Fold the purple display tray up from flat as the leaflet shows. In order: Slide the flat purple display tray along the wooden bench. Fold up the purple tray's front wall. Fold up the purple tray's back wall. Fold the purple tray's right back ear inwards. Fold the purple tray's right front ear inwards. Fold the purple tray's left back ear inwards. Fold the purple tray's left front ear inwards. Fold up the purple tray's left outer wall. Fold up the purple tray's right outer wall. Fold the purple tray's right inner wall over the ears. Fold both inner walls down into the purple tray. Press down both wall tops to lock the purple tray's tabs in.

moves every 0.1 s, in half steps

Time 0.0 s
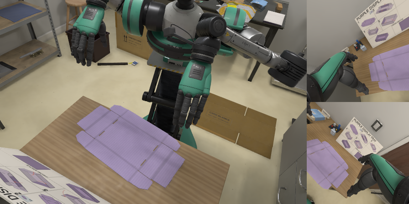C545 R464598400499600500469500405096t515488623i521606624m504606625r487607622l472604602e430557498 L531609355501600501532499595096t515512623i521394624m504394625r487393622l472396602e617593388

hold
B500502494
B500508479
B500516460
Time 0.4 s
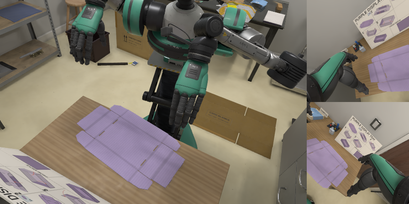C545 R462598403499600500466500406096t515488623i521606624m504606625r487607622l472604602e431557500 L527609355501600500535499594096t515512623i521394624m504394625r487393622l472396602e616593386

R504498499 B500521448
L506500499 B500521449
B500516461
B500508480
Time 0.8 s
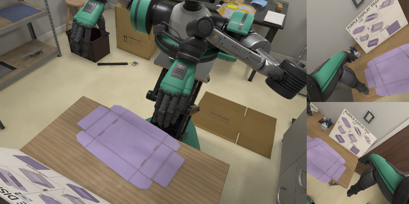C545 R461597411499600500454500411096t515488623i521606624m504606625r487607622l472604602e442557513 L519609355500600501547499588096t515512623i521394624m504394625r487393622l472396602e609593375

hold
hold
hold
hold
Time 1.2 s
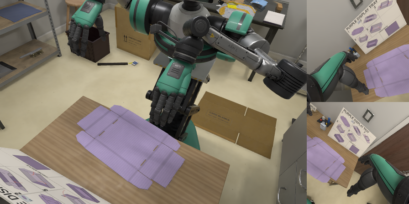C545 R459598412499600500454500411096t515488623i521606624m504606625r487607622l472604602e442557514 L517609355501600500547499588096t515512623i521394624m504394625r487393622l472396602e609593374

hold
hold
hold
hold
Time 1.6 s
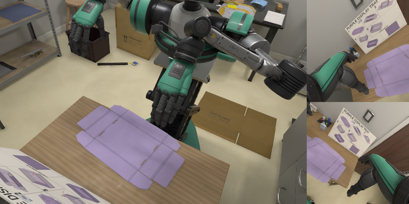C545 R460598411499600500454500411096t515488623i521606624m504606625r487607622l472604602e442557514 L518609355501600500547499588096t515512623i521394624m504394625r487393622l472396602e609593374

E494502
E477509
E458517
E452520
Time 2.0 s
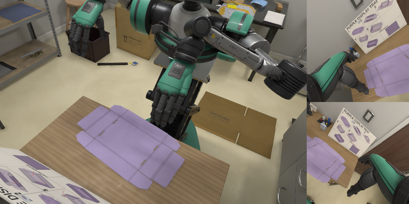C545 R460598411499600500454500411096t515488623i521606624m504606625r487607622l472604602e442557514 L518609355501600500547499588096t515512623i521394624m504394625r487393622l472396602e609593374

E463515
hold
hold
hold
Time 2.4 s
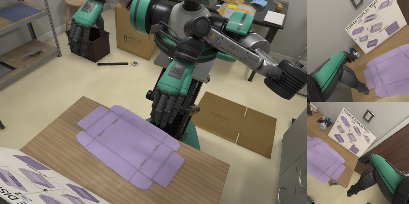C545 R460598411499600500454500411096t515488623i521606624m504606625r487607622l472604602e442557514 L518609355501600500547499588096t515512623i521394624m504394625r487393622l472396602e609593374

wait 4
R496498502
R486496508498504501500
R474494514497508499500
R460492523497510499500e497516529
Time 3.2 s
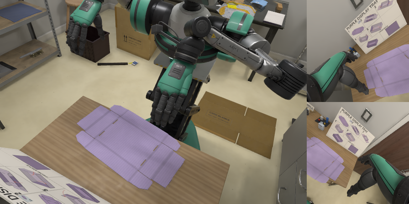C545 R457597413499600499451499413096t515488623i521606624m504606625r487607622l472604602e441558515 L518609355501600501547499588096t515512623i521394624m504394625r487393622l472396602e609593374

R448490530496512497500e497522538
R442490535495514498500e495532541
R437494540495516496500e491542543
R435500544496516493500e489550542
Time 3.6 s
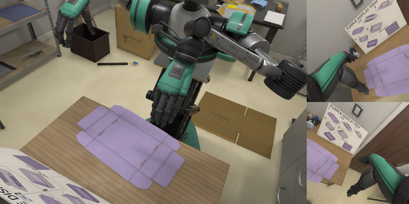C545 R446595419502600496443498418096t515488623i521606624m504606625r487607622l472604602e440565524 L518609355501600501547499588096t515512623i521394624m504394625r487393622l472396602e609593374

R438506545495514491500e488558541
R446516543495512491500e485566535
R455524535497508490500e484570525
R466530525498504488500e481574510
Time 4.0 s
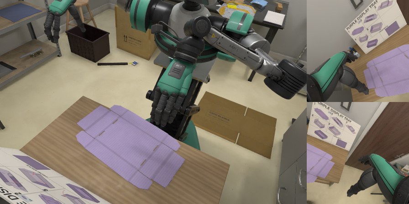C545 R434598427508599492436499423096t515488623i521606624m504606625r487607622l472604602e437579531 L518609355501600500547499588096t515512623i521394624m504394625r487393622l472396602e609593374

R478536514500498487500e478578496
R492536502501494488500e476576485
R508536489502488492500e475570470
R520534478503484494500e475564457 Le499500498
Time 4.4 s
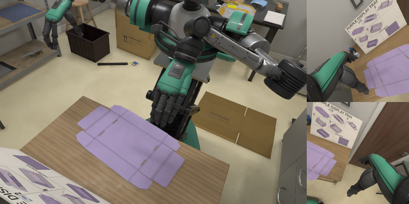C545 R432605428517598492440504420096t515488623i521606624m504606625r487607622l472604602e432594528 L518609355501600500547499588096t515512623i521394624m504394625r487393622l472396602e609593374

R531530470505480497500e475556448
R541522462504478500500e478544437
R548516459506476503500e479534432
R551510459506476508500e483520434
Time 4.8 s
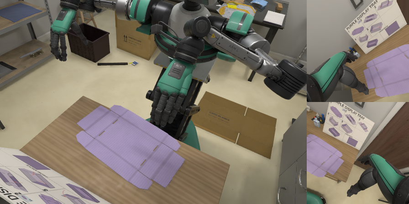C545 R440610421519598498452507412096t515488623i521606624m504606625r487607622l472604602e428604516 L518609355501600500547499588096t515512623i521394624m504394625r487393622l472396602e609593374

R550504462506476511500e488508434
R547502466507478512500e490500439
R543500470507480512500e493494445
R537498476507482512500e496488454
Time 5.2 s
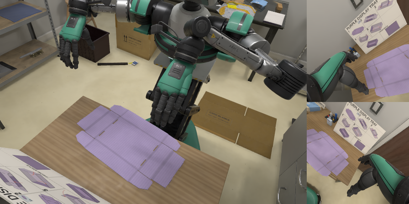C545 R449611414510599505466508406096t515488623i521606624m504606625r487607622l472604602e425604503 L518609355501600500547499588096t515512623i521394624m504394625r487393622l472396602e609593374

R529498482504486512500e498492462
R523496488502490508500e499492473
R514498492503494505500e500494482
R507496496
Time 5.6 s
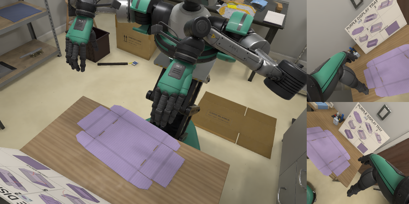C545 R454610411503600508473509404096t515488623i521606624m504606625r487607622l472604602e425602497 L518609355501600500547499588096t515512623i521394624m504394625r487393622l472396602e609593374

hold
hold
hold
R493524488t500502501i500498501m500498500r500498500l500499501 L508522485502508499500t500498501i500502501m500502500r500502500l500501501
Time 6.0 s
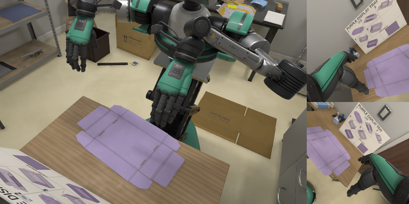C545 R454610411503600509473509404096t515488623i521606624m504606625r487607622l472604602e425602496 L518609355501600500548499588096t515512623i521394624m504394625r487393622l472396602e609593374

R490546476t500507501i500493501m500492500r500492500l500495503 L514546470502516499500t500493501i500507501m500508500r500508500l500505503
R486560469t500511501i500489501m500488500r500488500l500492504 L518562461504520498500t500489501i500511501m500512500r500512500l500508504
R486560469498500501500t500513500i500487500m500488500r500488500l501492504 L517560459501520497500t500488500i500513500m500512500r500512500l500508504
R484560470t500512500i500489500m500488500r500488500l501492504 L518558461501520497500t500488500i500511500m500512500r500512500l501508504
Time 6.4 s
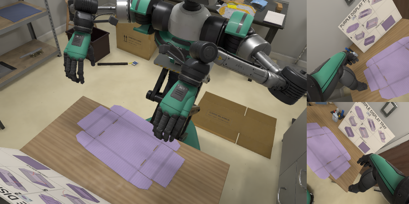C545 R451622405503600509473509404076t515501624i521592625m504593625r488593622l472596607e425606496 L521621347503600502559497580077t515499624i521408625m504407625r488406622l472404607e615599375

R483558473t500512500i500489500m500488500r500488500l500492503 L517558464502520499500t500488500i500511500m500512500r500512500l501507503
R485558472t500507500i500489500m500488500r500488500l500491502 L517558464504520498500t500488500i500511500m500512500r500512500l500510502
R485558472t500506500i500495500m500495500r500495500l500492501 L516558462504520498500t500489500i500505500m500502500r500505500l500507501
R487560471t500505500i500496500m500496500r500496500l500494500 L516558462502520499500t500499500i500501500m500501500l500501500
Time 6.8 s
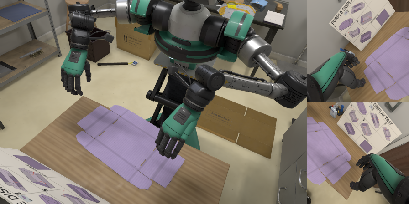C545 R448634399503600508473509404055t515511624i521581625m504582625r488582622l473585609e426610495 L525633340504600504570494571053t515486624i521419625m504417625r488418622l473415609e619604376

R484560470t500501500i500499500m500499500l500496500 L516558462502518499500t500499500i500502500m500501500r500502500l500503500e514514506
R485558472t500509500i500494500m500497500 L516558462501518497500t501485498i500510499m500507499l500504500
R485556472t500501500i500499500m500499500 L516558462501520497500t500499500i500502500m500502500r500502500l500501500
R486558474t500508499i500496499m500497499 L513560466502518499500t500494500i500503500m500503500l500501500
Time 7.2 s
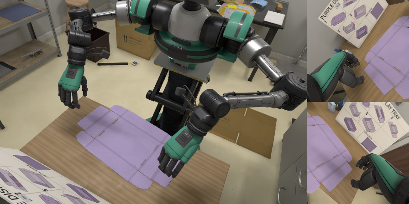C545 R445646393503600508473509404047t515516624i521578625m504579625r488580622l472582609e427614493 L528646332507600504579492560043t516480624i521423625m504421625r488420622l473416609e621608377

R488556477t500498500i500502500m500500499 L511556469502514499500t499507501i500496501m500499501
R489552483m500501500 L503554476502508499500i500498500
R491548487m500501501e503508496 L495552482
R491548487 L491550487
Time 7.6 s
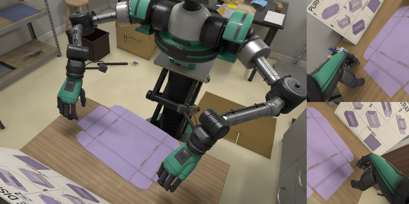C545 R442657389503600508473509404049t515515624i521579625m504580625r488580622l473582609e427618491 L528657328507600506582491556049t515485625i521421625m504420626r488420622l473418609e620612377

R492542489 L490546490t500501500
R494528494 L494530492
hold
R500500500
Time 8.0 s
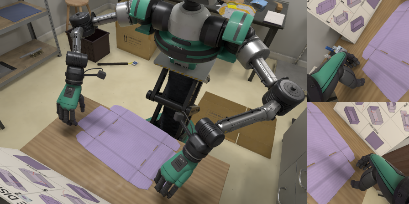C545 R441662387503600508473508404049t515515624i521579626m504579626r488580622l473582609e428619490 L527662326507600505582491556049t515485625i521421625m504420626r488420622l473418609e618614377

hold
hold
hold
R501514502 L499514503
R501528502 L497528504
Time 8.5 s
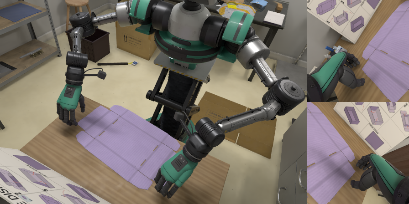C545 R441663388503600508473508404049t515515624i521579626m504579626r488580622l473582609e428619490 L527663326507600505582491556049t515485625i521421625m504420626r488420622l473418609e618615377

R501534502501500502500 L497534504
R500526500 L499526503
L501514502
hold
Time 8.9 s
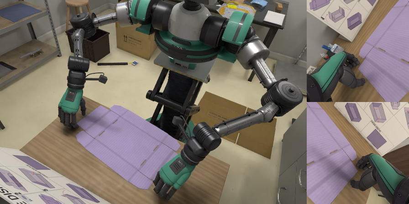C545 R441667387502600507473507404048t515515624i521578625m504578625r488580622l473582609e428621491 L527668327507600505582491556049t515485625i521421625m504420626r488420622l473418609e618617378

R499512503
Ri500502500m500501500
Rm500502500 L499500498
hold
L498500496
Ri501503501m500502501
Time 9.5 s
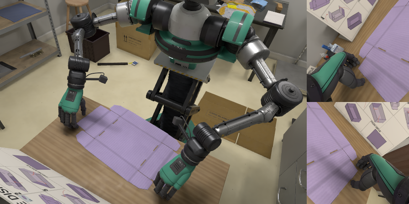C545 R441667387502600507473507404049t515515624i521578625m504579625r488580622l473582609e428621491 L527668327507600505582491556049t515485625i521421625m504420626r488420622l473418609e618617378

hold
hold
Rm500503501 L499504498
L499508498
Ri500503501 L499508498
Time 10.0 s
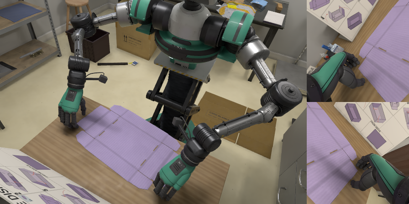C545 R441667388502600506473507404049t515515624i521579625m504579625r488580622l473582609e428621491 L527669327507600505582492556049t515485625i521421625m504421625r488420622l473418609e618617378

hold
hold
R504508507i500504500m499502500 L503506505
R507506512504498498500 L509506513499502498500i500499500m500499500
R508504516504486498500 L520506525501508497500
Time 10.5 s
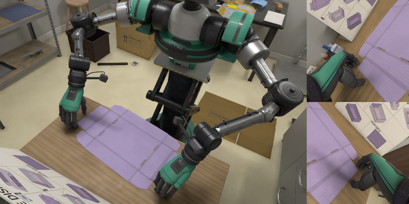C545 R442667389502600506474507404053t515515624i520583626m503582625r488580622l473582609e428621492 L527669328507600504583492556050t515485625i521420625m504420625r488420622l473418609e619617378

R509504518503474501500i501500500 L530506536502516499500e538492512
R510504519503466501500i501498500m500499500 L536506542502520499500m500501500
R509504520502464499500i501496500m501498500 L536506542502522499500
R508504519504464498500 L534506543503522496500i500502501
